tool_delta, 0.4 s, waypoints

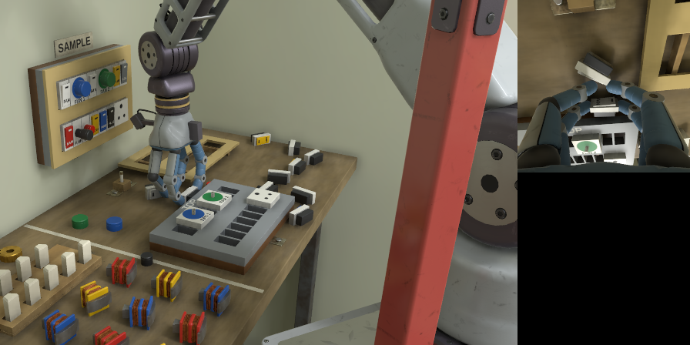R -120 466 967, 8 100 -3, 43 -1 90, 12, tips 18 -16 143, 18 11 141, -18 28 146, -18 -27 146. Base. Camera 1265, 2 40 92, 100 -5 0

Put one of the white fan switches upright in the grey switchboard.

R498499474501500498529t500488504i500517505m500501501r500498500 B500500500
